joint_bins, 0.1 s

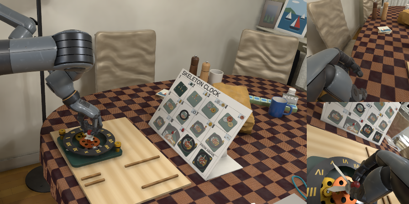R joints 94 64 -107 121 -125 78 -56, 471 -185 92, 1 -2 -100, 78 -63 2, 13, tips 17 32 124, 25 61 125, 6 61 124, -13 40 67. L joints 76 94 -83 131 -127 46 -65, 496 167 175, 18 -51 -84, -87 -48 10, 13, tips 16 -26 123, 25 -67 125, 6 -43 74, -13 -40 67. Torso joints 618. Base. Camera -12 -1092 736, 59 68 -44, 79 -61 11

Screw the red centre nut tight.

124 119 133 117 140 142 146 26 128 130 127 128 127 127 128 127 127 128 128 128 128 128 128 128 128 128 128 36 128 128 128 128 128 128 128 128 128 128 128 128 128 128 128 128
